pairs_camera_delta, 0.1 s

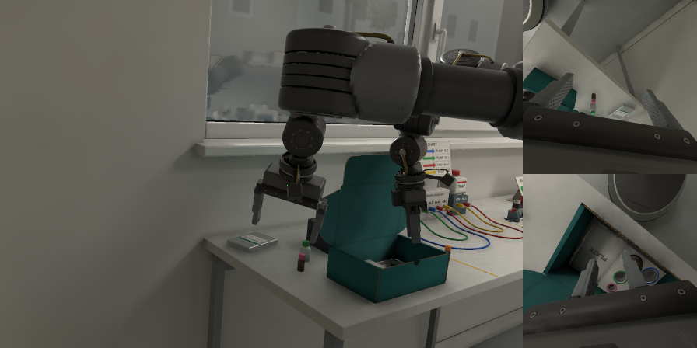R 367 147 1123, 11 98 16, -11 17 -98, 39. L 47 105 926, -15 86 48, -93 -28 23, 110. Base. Camera 1248, 7 -98 -18

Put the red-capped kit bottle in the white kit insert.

R: position x=+51 y=-13 z=+35 rotation rx=+0.1 ry=+0.4 rz=+0.7 | L: position x=+0 y=+0 z=+0
